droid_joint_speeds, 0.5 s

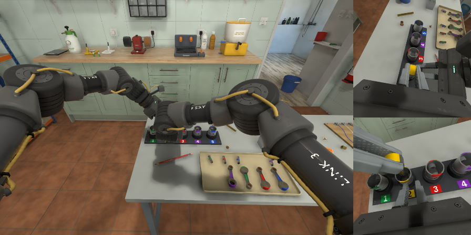R joints 98 -14 -117 73 -60 -26 -6, 649 80 862, 67 5 -74, 7 -100 0, 18. L joints 101 21 -117 65 -33 41 69, 681 96 931, 4 -65 -76, -100 -6 0, 14. Torso joints 660. Base. Camera 136 7 1369, 79 7 -61, 8 -100 0

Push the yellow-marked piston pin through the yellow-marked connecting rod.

[0.09, 0.06, 0.04, 0.33, -0.17, 0.01, 0.03, 0.84, 0.01, -0.01, -0.01, 0.00, -0.01, 0.00, 0.00, 0.78, 0.000, 0.000, 0.000, 0.000]
